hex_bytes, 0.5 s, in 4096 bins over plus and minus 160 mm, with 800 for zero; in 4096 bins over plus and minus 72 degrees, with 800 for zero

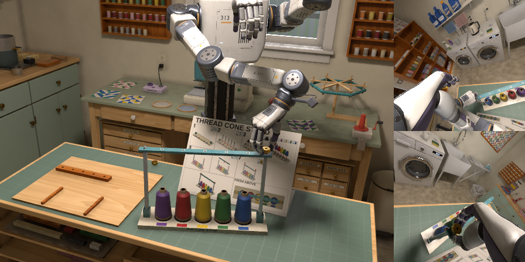R 225 547 1118, 0 100 0, -89 0 -45, 23, tips 14 26 125, 24 64 126, 7 62 126, -10 43 56, -22 42 51. L 135 205 1213, 0 100 0, -16 0 99, 96, tips 15 12 123, 21 -106 124, 4 -106 125, -13 -107 122, -28 -104 102. Base. Camera 840, 1 40 92, 100 -2 0

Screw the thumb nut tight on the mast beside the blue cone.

80E7F27FC80880439BAA680A7EC80180183E80080084E7FF8067E786A8097DF852800800800800800800000800800800800800800800800800800800800800800800800800800
